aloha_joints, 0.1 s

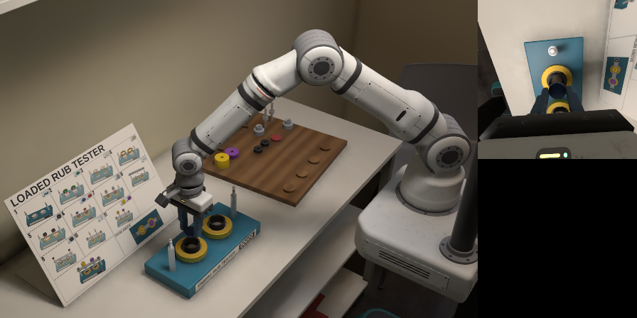R joints -42 48 88 -1 44 -47, 510 406 125, 1 -1 -100, 100 0 1, 35. Torso joints 537. Base. Camera -286 1307 1203, 47 -66 -58, -81 -59 1
[-0.737, 0.832, 1.541, -0.012, 0.768, -0.824, 0.32, 0.537, 0.000, 0.000, 0.000]

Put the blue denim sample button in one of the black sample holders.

[-0.741, 0.846, 1.540, -0.008, 0.753, -0.821, 0.23, 0.537, 0.000, 0.000, 0.000]
